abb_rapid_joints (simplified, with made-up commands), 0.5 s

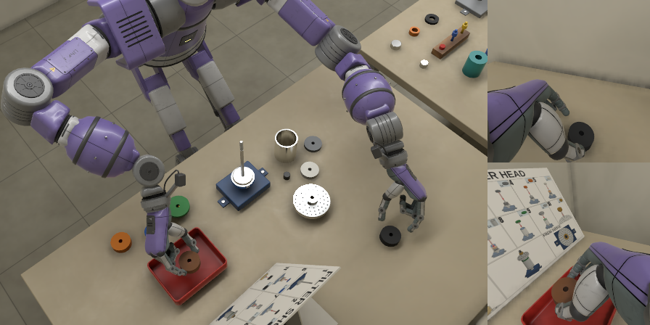R joints -22 115 34 112 32 -49 151, 607 -348 66, 55 33 -77, 50 -86 -1, 25, tips 15 18 124, 15 74 125, 6 44 67, -10 41 60. L joints 99 19 -52 53 39 -46 73, 799 114 42, 32 -56 -77, -86 -50 1, 35, tips 16 -12 125, 15 -81 125, 6 -43 74, -10 -40 66. Torso joints 313. Base. Camera 1044 -469 1142, -45 29 -84, 57 82 -2
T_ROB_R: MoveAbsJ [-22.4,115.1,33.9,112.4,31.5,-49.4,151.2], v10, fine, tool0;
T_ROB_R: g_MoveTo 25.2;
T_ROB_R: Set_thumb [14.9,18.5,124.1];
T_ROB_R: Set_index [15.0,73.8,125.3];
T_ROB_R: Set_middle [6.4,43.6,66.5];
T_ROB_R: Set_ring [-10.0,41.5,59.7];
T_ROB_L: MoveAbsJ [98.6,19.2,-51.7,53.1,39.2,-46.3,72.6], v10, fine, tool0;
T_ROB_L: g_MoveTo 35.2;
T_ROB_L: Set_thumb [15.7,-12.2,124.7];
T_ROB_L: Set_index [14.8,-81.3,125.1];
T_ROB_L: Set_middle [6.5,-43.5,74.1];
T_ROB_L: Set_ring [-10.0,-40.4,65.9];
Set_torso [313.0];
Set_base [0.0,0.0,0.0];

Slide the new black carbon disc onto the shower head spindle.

T_ROB_R: MoveAbsJ [-26.0,116.2,34.6,111.0,28.7,-49.2,154.6], v30, fine, tool0;
T_ROB_R: g_MoveTo 10.7;
T_ROB_R: Set_thumb [15.2,24.8,123.4];
T_ROB_R: Set_index [15.0,67.4,124.6];
T_ROB_R: Set_middle [6.4,43.6,67.0];
T_ROB_R: Set_ring [-10.0,41.5,59.6];
T_ROB_L: MoveAbsJ [98.6,19.2,-51.7,53.2,39.0,-46.3,72.6], v10, fine, tool0;
T_ROB_L: Set_thumb [15.5,-11.6,124.8];
T_ROB_L: Set_index [14.5,-81.2,125.1];
T_ROB_L: Set_middle [6.5,-43.5,74.2];
